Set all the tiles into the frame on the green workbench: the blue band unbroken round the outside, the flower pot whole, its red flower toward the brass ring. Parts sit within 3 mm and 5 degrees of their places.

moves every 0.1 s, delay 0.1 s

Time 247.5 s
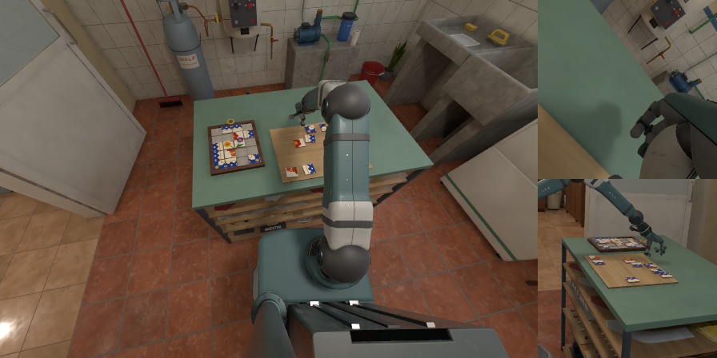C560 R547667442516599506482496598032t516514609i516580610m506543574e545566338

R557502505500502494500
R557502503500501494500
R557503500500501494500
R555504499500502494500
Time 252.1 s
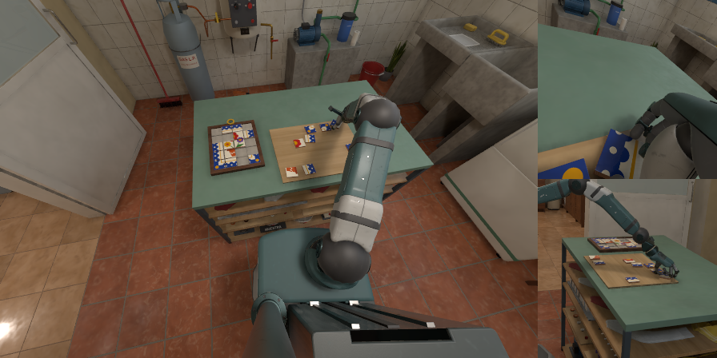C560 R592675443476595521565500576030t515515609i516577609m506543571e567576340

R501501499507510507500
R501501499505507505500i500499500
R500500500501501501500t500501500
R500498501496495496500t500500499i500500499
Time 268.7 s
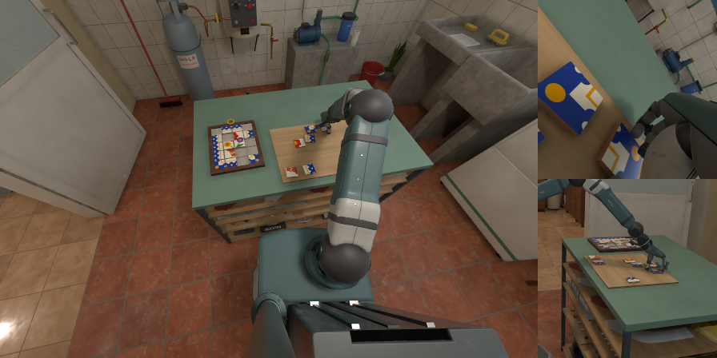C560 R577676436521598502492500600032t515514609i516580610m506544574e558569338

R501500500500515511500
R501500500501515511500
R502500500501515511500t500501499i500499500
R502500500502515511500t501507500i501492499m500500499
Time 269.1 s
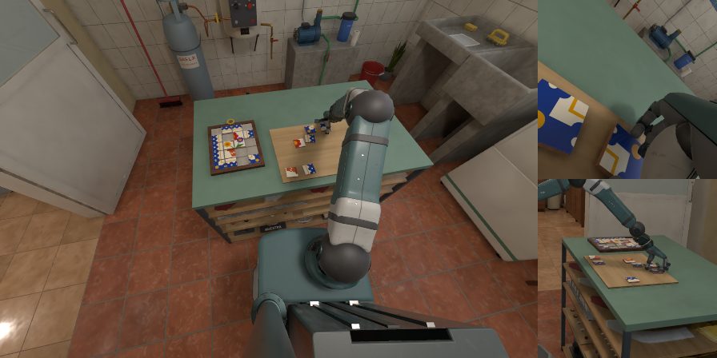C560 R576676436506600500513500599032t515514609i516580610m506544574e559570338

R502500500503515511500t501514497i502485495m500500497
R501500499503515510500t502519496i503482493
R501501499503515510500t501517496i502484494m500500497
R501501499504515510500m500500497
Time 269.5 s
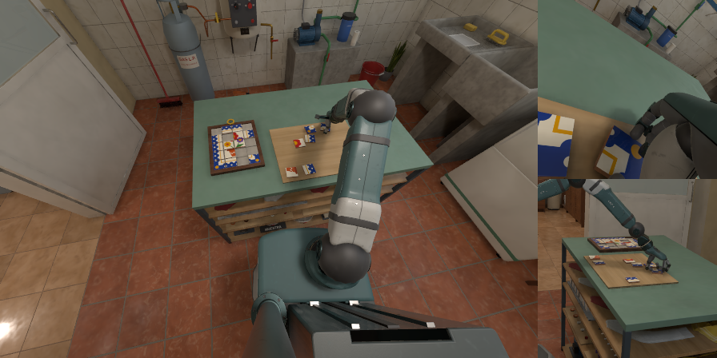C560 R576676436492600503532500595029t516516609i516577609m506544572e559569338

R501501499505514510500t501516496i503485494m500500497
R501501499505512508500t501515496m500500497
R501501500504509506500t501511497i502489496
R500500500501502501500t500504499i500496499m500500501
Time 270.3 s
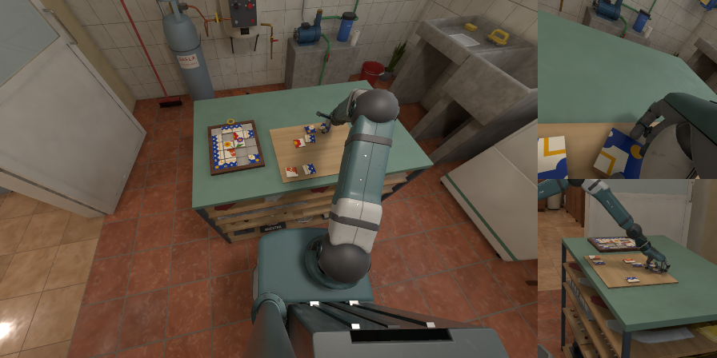C560 R576675436483598510547500589029t515516609i516577609m506544569e560568337

R500497501497492495500
R500498500498495497500t500499500i500501500m500500502
hold
R500502500m500500503
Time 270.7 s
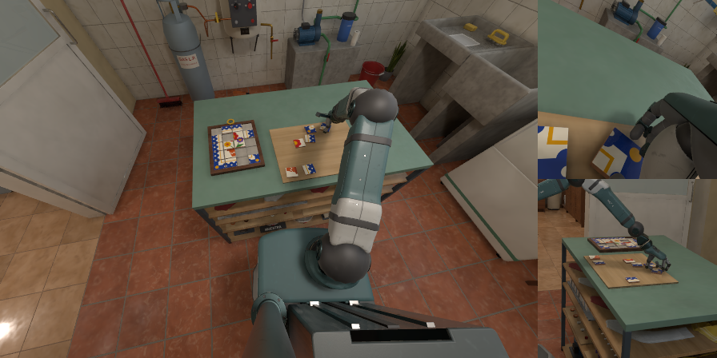C560 R576674436488599505538500592029t515516609i516578609m506544570e559568338

R500503500t501499500i500501500m500500503
R500503500i500502501
R500502500t500499500
Rt500499500m500500501
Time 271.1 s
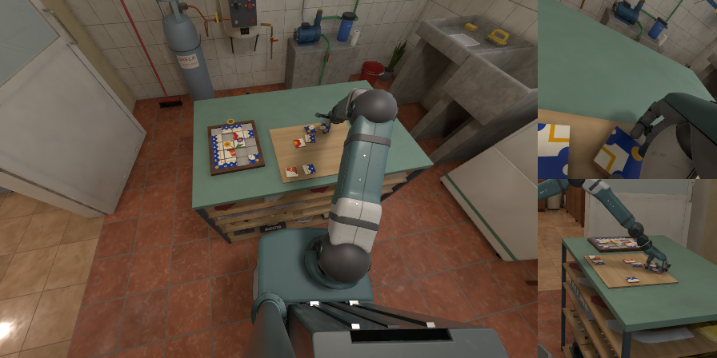C560 R576675436488599505538500592031t516515609i516579610m506544573e559569338

hold
Rt501504498i501495498
hold
Rt500503499i499500500
Ri500498500m500500499
Rm500500498
Rt500503500
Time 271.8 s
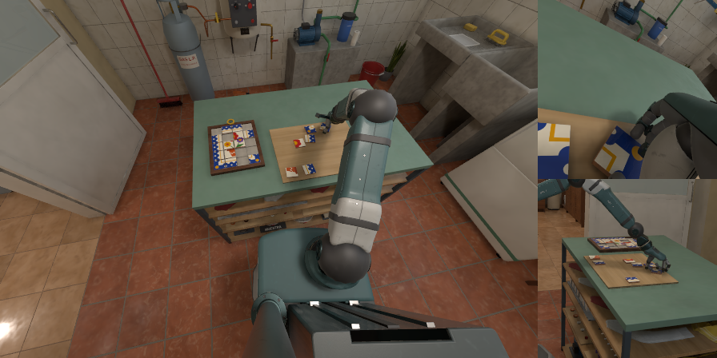C560 R576675436488599505538500592029t516516608i516578609m506544574e559569338

Ri500498499m500500498
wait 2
R500500501t500501500i500499500
R500499501t500499500i500500501m500500501
R500498500t500499500
R500496500t500499501
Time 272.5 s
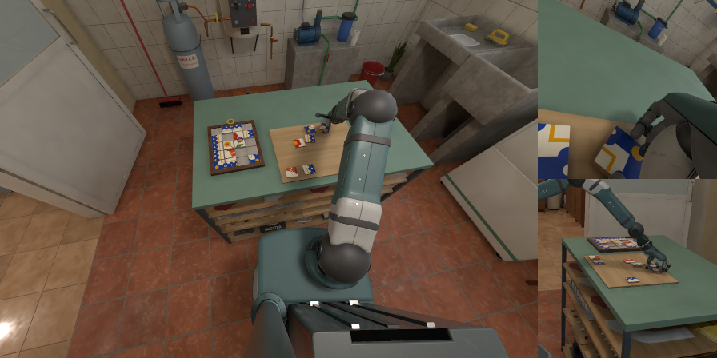C560 R576675436488599505538500592029t516516608i516577609m506544571e559569338

hold
Ri500501500m500500501
R500502500t500499500i500502500
R500503500m500500502
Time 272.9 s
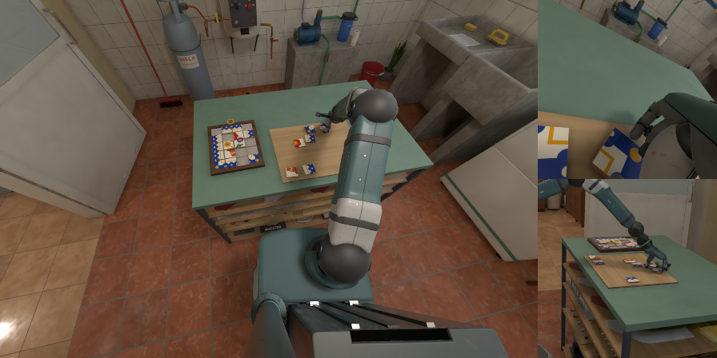C560 R576674436488599505538500592030t516515609i516578609m506544573e559568338

R500503500
R500502500
Rt499499500
Rt500504498i500495498
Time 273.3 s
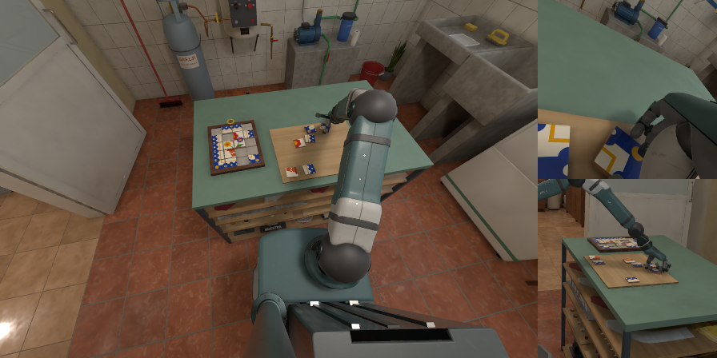C560 R576675436488599505538500592032t516515609i516579609m506544574e559569338

hold
Rt501504498i500499499
Rt500503500i500498500
Ri501497499m500500498
Rt500505499i501494498m500500497
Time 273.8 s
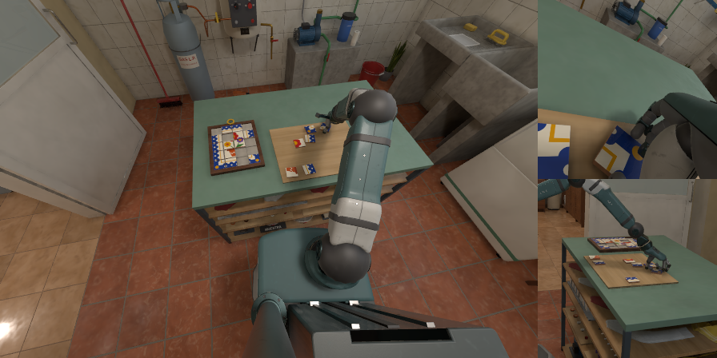C560 R576675436488599505538500592029t516517607i516578608m506544574e559569338

Rt500506498i501494498m500500497
Rt500507498i501492498m500500497
Rt500508498
Ri501491498m500500498
Rt500509497i501490497
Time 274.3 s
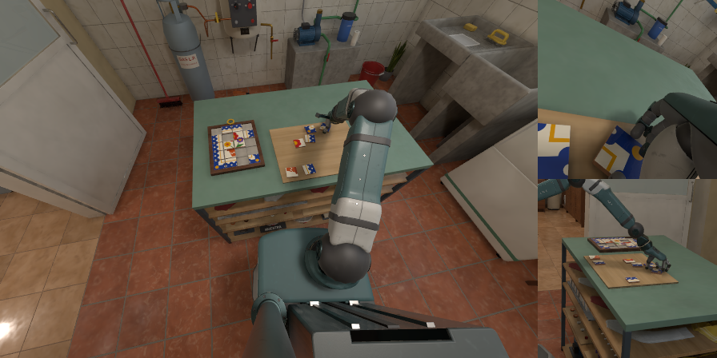C560 R576675436488599505538500592029t516517607i516578608m506544570e559569338

R500499500m500500499
Rt500510497i501489497m500500499
R500498500
R501497500t500511497i502487496m500500499
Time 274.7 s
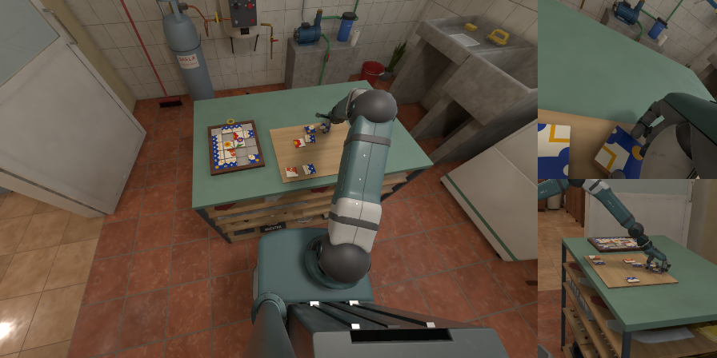C560 R576675436488599505538500592028t517517607i516578608m506544568e559569338

R500496500
R498492501i502486495
R492488502500499500500t500512496m500500499
R479487506500496500500
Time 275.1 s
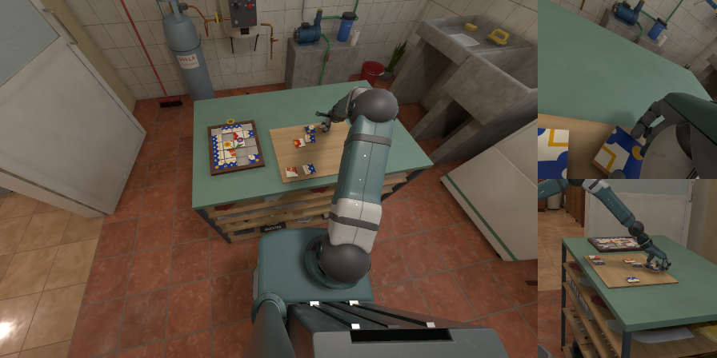C560 R575672436488599505538500593028t517517608i516578608m506544568e559567337

R466490509500494500500t500514496i503484495
R455493512500492500500
R449495512500491500500
R446497511500491500500t500515495i502483494m500500499
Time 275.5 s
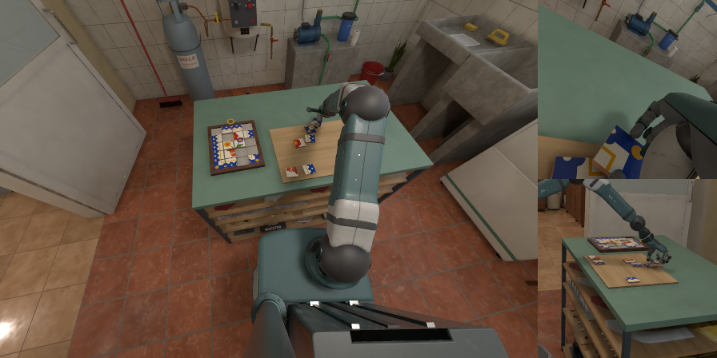C560 R558669440488599503528500596028t517518608i517578608m506544567e551567338

R445497509500491500500
R445498507500491500500t500517494i502482493
R444498505500491500500
R444499504500491500500t500518494i503481493m500501499
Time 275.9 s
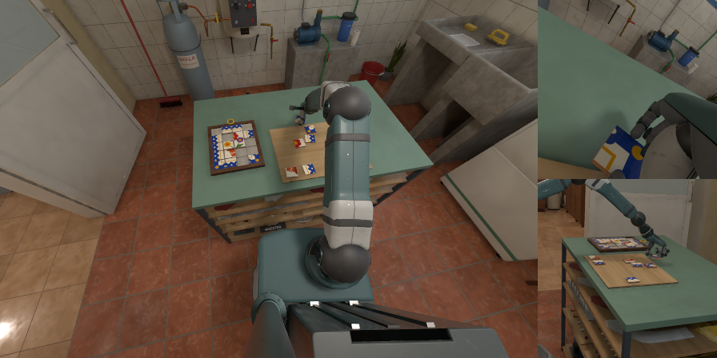C560 R536668443488599502515500599028t517518608i516578608m507544566e542568339

R444499502500491500500i504480492
R444499500500492501500t500519493
R444500498500492501500
R444501497500491500500t500520492i503478491m500500499
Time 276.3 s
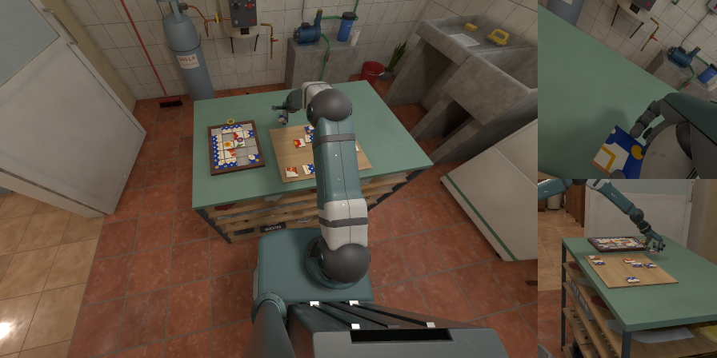C560 R513668444488599500503500600028t517518608i517578608m506545565e533570340

R444501495500491500500
R445500493501491500500t500521492m500500499
R445501491501492500500i503477490m500500499
R447502490500492500500t501522491i503476490
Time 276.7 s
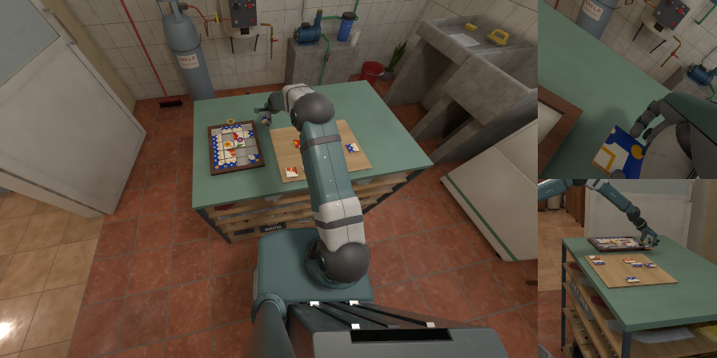C560 R491668441488599499490500599028t517518608i517578608m507545564e523572339

R450503490500492500500
R458503490500494500500
R466503491500495501500
R477504493500497500500
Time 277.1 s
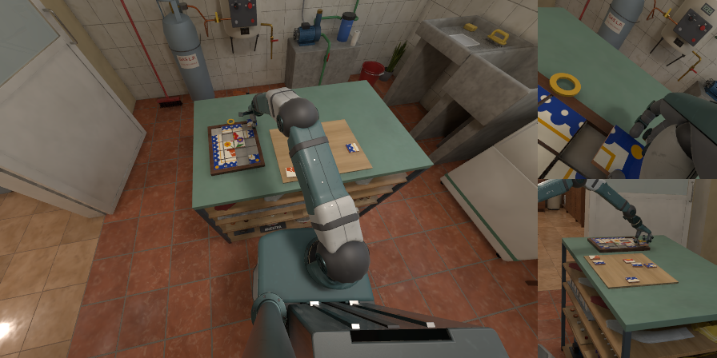C560 R473669437488599498480500598028t517518608i517578608m507545564e516575338

R486503496500498500500
hold
R498500499
hold
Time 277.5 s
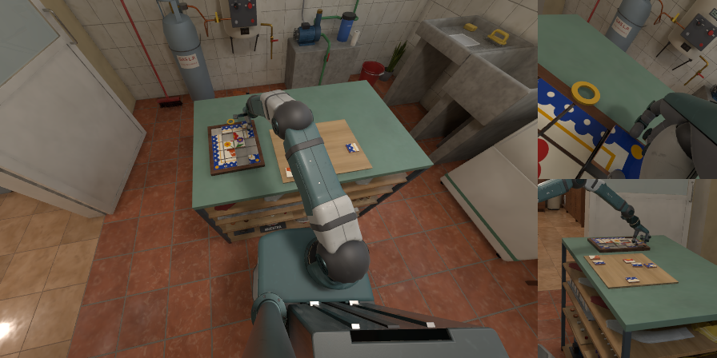C560 R470670436488599497478500598028t517518608i517578608m507545564e514576338

hold
R500503500501498499500
R500505500501497498500
R500507500500497498500
R500507500
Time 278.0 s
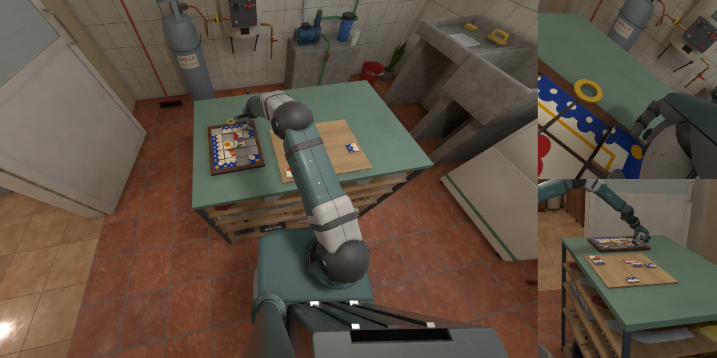C560 R470672436490599498476500597028t517518608i517578608m507545564e514577338

R501507499
R501504500t500521491i502477491m500500499
Rt500517493i502481493
Rt499514494i502483494
